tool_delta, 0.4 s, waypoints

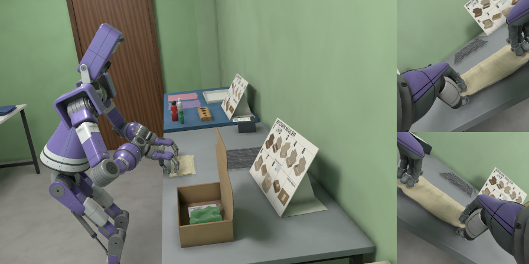R -205 756 1638, 26 97 3, 96 -26 10, 20, tips 15 30 124, 21 65 126, 3 65 125, -13 64 122. L -217 756 1810, 26 97 3, -96 26 -10, 19, tips 15 -29 124, 21 -64 126, 4 -62 125, -13 -65 122. Base. Camera 779, -3 33 95, 100 9 0

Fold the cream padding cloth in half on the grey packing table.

R500499498500500500507t500496500i500502499m501503500r501504500 L500501498500500500508t500503500i500497500m500493500r500498500 B500500500
